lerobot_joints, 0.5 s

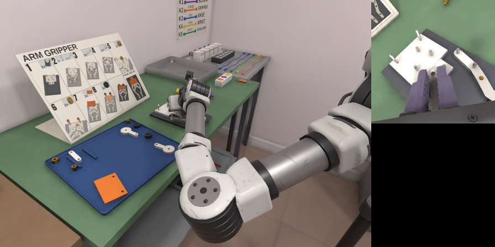R joints -58 67 93 120 133 51 -28, 784 -148 52, 60 -50 -62, -64 -77 0, 13. Torso joints 633. Base. Camera 362 499 467, 43 -73 -53, -85 -53 4
{"j1.pos": -57.5, "j2.pos": 67.5, "j3.pos": 93.5, "j4.pos": 119.5, "j5.pos": 133.3, "j6.pos": 50.7, "j7.pos": -28.1, "grip.pos": 12, "t1.pos": 632.8, "forward.pos": 0.0, "left.pos": 0.0, "turn_left.pos": 0.0}

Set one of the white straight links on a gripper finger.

{"j1.pos": -57.6, "j2.pos": 66.9, "j3.pos": 94.2, "j4.pos": 118.9, "j5.pos": 134.0, "j6.pos": 50.1, "j7.pos": -27.7, "grip.pos": 0, "t1.pos": 632.8, "forward.pos": -0.1, "left.pos": 0.0, "turn_left.pos": 0.0}
